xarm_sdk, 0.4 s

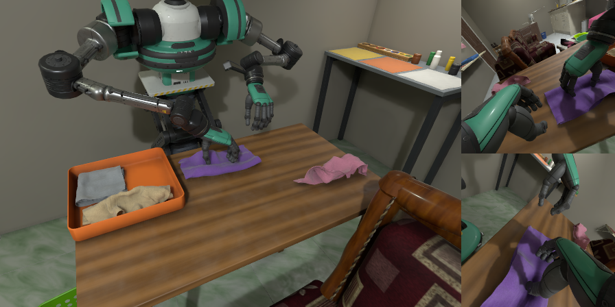R 475 -31 23, 1 1 -100, 5 100 1, 56, tips 15 11 125, 21 82 125, 4 82 126, -13 83 122, -27 84 109. L 424 116 87, 10 -26 -96, -99 0 -11, 29, tips 15 -25 124, 21 -69 125, 4 -69 125, -13 -70 122, -27 -72 109. Base. Camera 1140 -333 541, -73 38 -56, 46 89 1
right.set_servo_cartesian([475.5, -31.5, 23.4, 179.4, 0.5, 177.0])
right.set_gripper_position(497)
right.move_thumb(15.3, 11.1, 124.6)
right.move_index(20.8, 82.2, 125.5)
right.move_middle(4.3, 82.4, 125.5)
right.move_ring(-12.6, 82.8, 121.8)
right.move_little(-27.2, 84.5, 108.8)
left.set_servo_cartesian([424.1, 115.8, 86.8, -173.7, -14.9, -91.4])
left.set_gripper_position(258)
left.move_thumb(14.8, -25.0, 123.9)
left.move_index(20.8, -69.0, 125.1)
left.move_middle(3.9, -69.2, 125.1)
left.move_ring(-12.8, -69.9, 121.6)
left.move_little(-27.4, -71.9, 109.4)
base.move(0.0, 0.0, 0.0)

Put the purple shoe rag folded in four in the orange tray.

right.set_servo_cartesian([474.7, -31.4, 19.1, 179.4, 0.5, 177.0])
right.set_gripper_position(499)
right.move_thumb(15.2, 11.2, 124.6)
right.move_index(20.9, 81.9, 125.5)
right.move_middle(4.3, 82.2, 125.5)
right.move_ring(-12.6, 82.4, 121.8)
right.move_little(-27.1, 84.6, 108.8)
left.set_servo_cartesian([423.9, 115.6, 87.0, -173.7, -14.9, -91.4])
left.set_gripper_position(260)
left.move_thumb(14.9, -25.6, 123.9)
left.move_index(20.8, -69.1, 125.1)
left.move_middle(3.9, -69.7, 125.1)
left.move_ring(-12.8, -70.0, 121.6)
left.move_little(-27.4, -72.2, 109.4)
